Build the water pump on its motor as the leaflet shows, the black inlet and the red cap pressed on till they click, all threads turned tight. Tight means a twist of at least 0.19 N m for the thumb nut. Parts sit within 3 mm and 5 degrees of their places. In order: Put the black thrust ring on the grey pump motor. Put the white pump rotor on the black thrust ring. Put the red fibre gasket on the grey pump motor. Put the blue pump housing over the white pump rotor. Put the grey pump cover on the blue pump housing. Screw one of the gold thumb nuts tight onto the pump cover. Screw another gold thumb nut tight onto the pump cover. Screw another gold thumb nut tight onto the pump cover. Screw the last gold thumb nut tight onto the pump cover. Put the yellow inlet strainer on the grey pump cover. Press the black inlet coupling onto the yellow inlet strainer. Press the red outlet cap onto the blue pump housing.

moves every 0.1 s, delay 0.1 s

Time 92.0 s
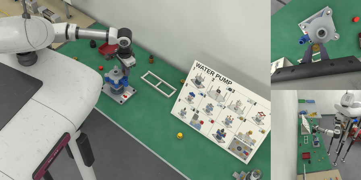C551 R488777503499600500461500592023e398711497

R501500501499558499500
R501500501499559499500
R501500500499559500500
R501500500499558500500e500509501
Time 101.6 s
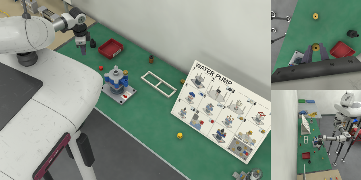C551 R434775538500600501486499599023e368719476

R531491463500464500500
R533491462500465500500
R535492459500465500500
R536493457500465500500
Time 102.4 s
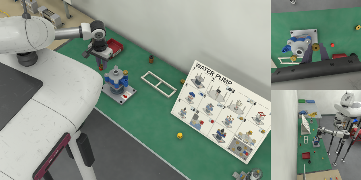C551 R462770504500600501411500546023e374709481

R509504490499493500500
R503502497
hold
hold
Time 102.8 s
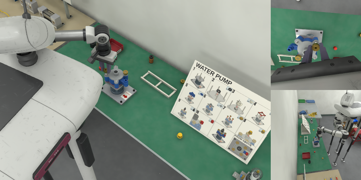C551 R464772501500600500409500541023e376710482

R500500500
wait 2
R500503500
R500505500
R500507500
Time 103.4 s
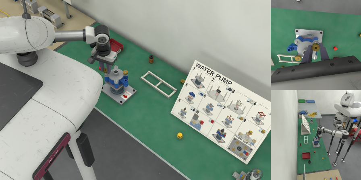C551 R464773501500600500409500541023e376710482

R500507500
R500508500
R500508500
R500506500
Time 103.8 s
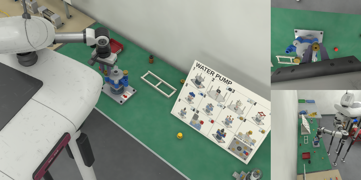C551 R464776501500600500409500541023e376712483

R500504500
R500503500
hold
hold
R500503500500521500500
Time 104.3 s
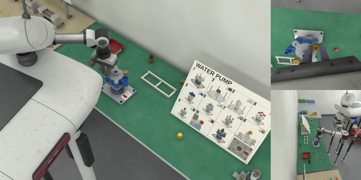C551 R464776502500600500409500541023e376712483

R501503500500543500500
R501503500500556500500
R501503500500558500500e499511501
R501503500499558500500
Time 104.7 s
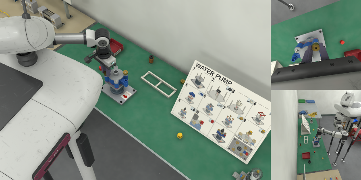C551 R464776501500600500444500583023e376714483

R501503500499558500500
R501503500499558500500
R501502500499559499500
R501502500499559499500
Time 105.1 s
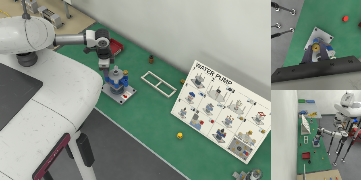C551 R464776501500600500519500598023e376716483

R501502500499558500500
R501502500499558500500e499510501
R501502500499558500500
R501502500499558500500
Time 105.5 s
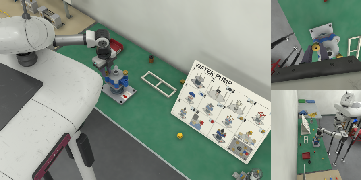C551 R464776501500600500577500563023e375718483

R501502500499558500500
R501502500499558500500
R501502500499558500500
R501502500499558500500
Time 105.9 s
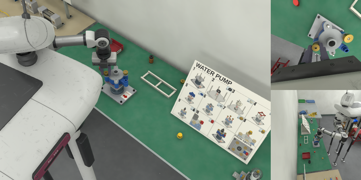C551 R464776501500600500598500481023e375720483

R501502500499558499500e500509500
R501502500499558499500
R501502500499555499510
R501502500500537500509
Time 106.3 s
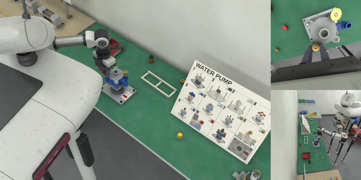C551 R464776501500600500556500417023e375722483

hold
hold
R501502500499501499500
hold
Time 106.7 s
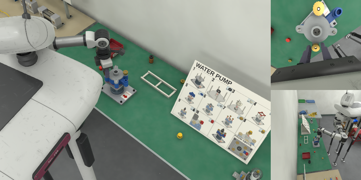C551 R464777501500600500536500407032e375722483

R500500500500500500500
hold
hold
hold
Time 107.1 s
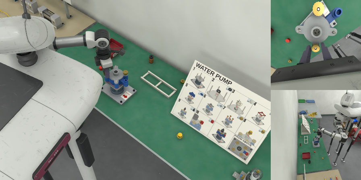C551 R464777501500600500535500407032e375722483

R500500500500477500500
R500500500500454500500
R500500500500441500500
R500500500501440500500
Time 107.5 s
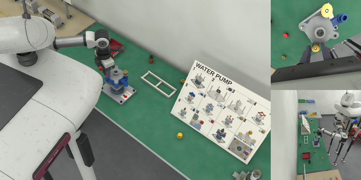C551 R464777501500600500568500427032e375721483

R500500500501440500500e501498500
R500500500500440500500
R500500500500440500500
R500500500500439500500
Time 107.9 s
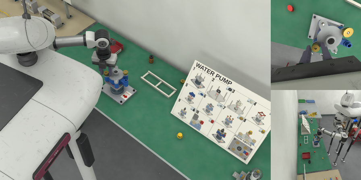C551 R464777501500600500600500490032e375720483

R500500500501440500500
R500500500501440500500
R500500500500440500500e501498500
R500500500500439500500
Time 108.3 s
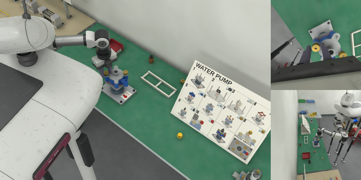C551 R464777501500600500574500567032e375718483

R500500501500439500500
R500500500501440500500
R500500500501440500500
R500500500500440500500
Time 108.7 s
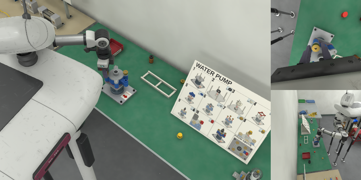C551 R464777501500600500491500600032e375715483

R500500500500440500500
R500500500500440500500e501496500
R500499500501440501500
R500500500501439500500
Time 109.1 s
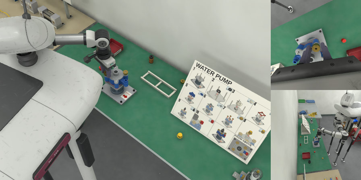C551 R464777501500600500421500561032e376713483

R500500500501440500500
R500500500500440500500
R500500500500440500500
R500500500500439500500
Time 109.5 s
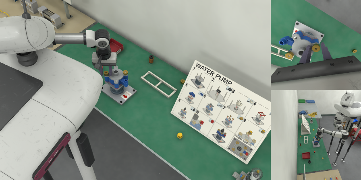C551 R464777501500600500402500483032e376709482

R500500500500439500500e501494499
R500500501501440500500
R500500501501441501500
R500500500500444501485
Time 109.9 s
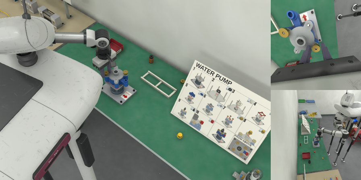C551 R464777501500600500446500416032e377706482

R500500500500463500500
R500500500500483500500
hold
hold
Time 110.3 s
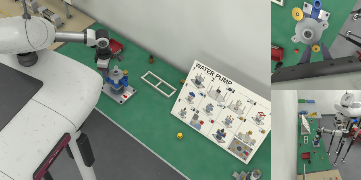C551 R464777501500600500488500401028e377704482

hold
hold
R500500500500501500494
hold
hold
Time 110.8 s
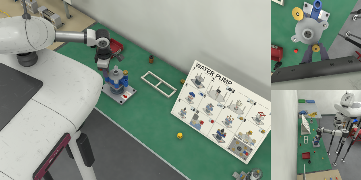C551 R464777501500600500487500401023e377704482

R500500500500523500500e498508501
R500500500500546500500
R500500500499559499500
R500500500499560499500
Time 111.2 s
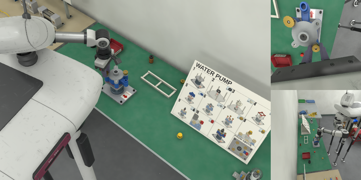C551 R464777501500600500441500419023e376707482

R500500501499560500500
R500500501500560500500
R500500501500560500500e499510501
R501500501500560500500
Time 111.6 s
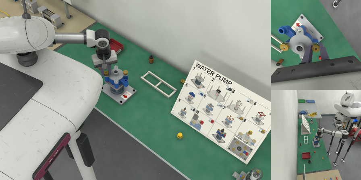C551 R464777501500600500401500488023e376710482

R501500501499560500500
R501500501499560500500
R501500501499561499500
R501500501500561499500e498510500
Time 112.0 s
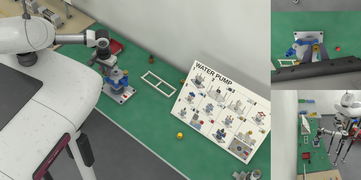C551 R464777501499600500424500565023e376713483

R501500501500560499500
R501500500499560499500
R501500500499560499500
R501500500499561499500
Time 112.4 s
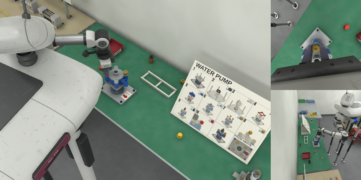C551 R464777501500600500486500599023e375715483

R501500500499561500500e500507501
R501500500499561500500
R501500500499560500500
R501500500499560500500
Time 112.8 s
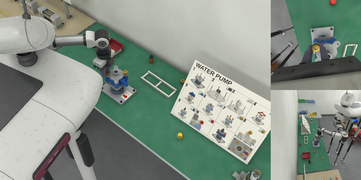C551 R464777501500600501571500570023e375718483

R501500500499560500500e500508501
R501500499499560500500
R501500499499560500500
R501500499499561500500
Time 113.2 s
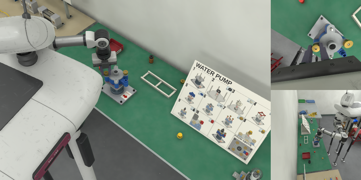C551 R464777501500600501600500506023e375720483

R501500499499561500500
R501500499499561500500e501505501
R501499499499560500500
R501499500499556500510
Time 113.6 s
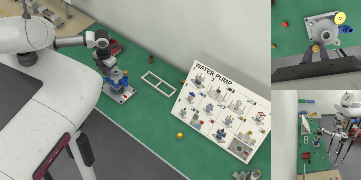C551 R464777501500600500564500423023e375722483

R501499500499537500509
R500499500500516500500
hold
R500500500
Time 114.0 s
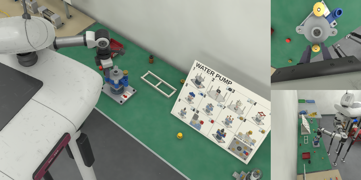C551 R464777501500600500535500406032e376722483

R500501500499500500500
hold
hold
hold
R500500500501477500500
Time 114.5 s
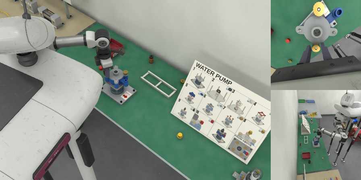C551 R464777501500600500535500406032e376722483

R500500500501454500500e501499500
R500499500501440500500
R500499500500439500500
R500500500500439500500
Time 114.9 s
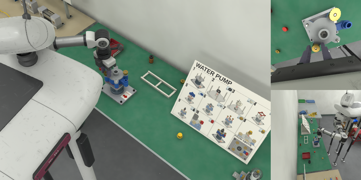C551 R464777501500600500576500435032e375722483

R500501500500439500500
R500500500501439500500e501498500
R500499500501439500500
R500500500501440500500
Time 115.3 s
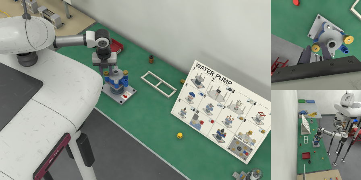C551 R464777501500600500597500523032e375720483

R500500500500440500500
R500500500500439500500
R500500500500439500500
R500500500501439500500
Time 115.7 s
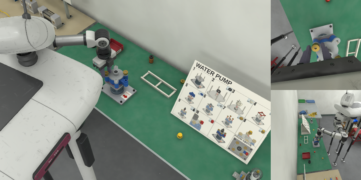C551 R464777501500600500549500587032e375717483

R500500500501439500500e501498500
R500500500500439500500
R500500500500439500500
R500500500500439500500
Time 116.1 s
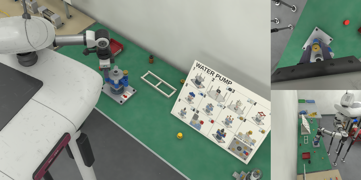C551 R465777501500600500468500595032e375716483

R500500499501440501500
R500500500501440500500
R500500500501439500500
R500500500500439500500
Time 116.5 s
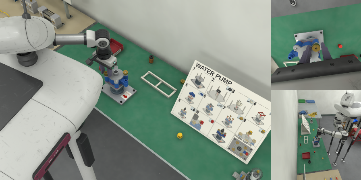C551 R465777501500600500408500540032e376712483

R500500500500439500500
R500500500501439500500e500494499
R499500500501439500500
R500500500500440500500
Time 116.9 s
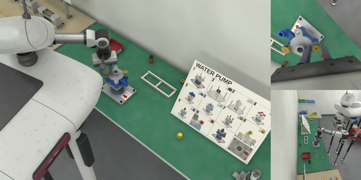C551 R464777501500600500409500459032e376709482

R500500500500444500485
R500500500500463500500
R500500500500484500500
R500500500500496500500
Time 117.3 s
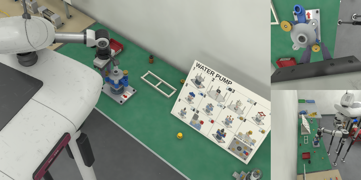C551 R464777501500600500451500413023e376707482

hold
hold
hold
hold
R500500500500524500500
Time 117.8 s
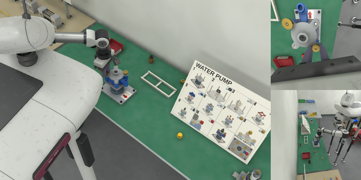C551 R464777501500600500453500412023e376707482

R500500500500547500500
R500500500500560500500e498511501
R500500500499560500500
R500500501499561500500
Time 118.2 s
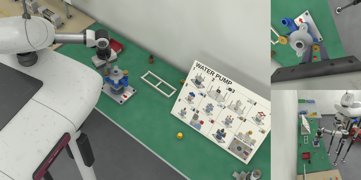C551 R464777501500600500407500464023e376710482

R501500501499561500500
R501500501500561500500
R501500501500561500500e499509501
R501500501500561500500
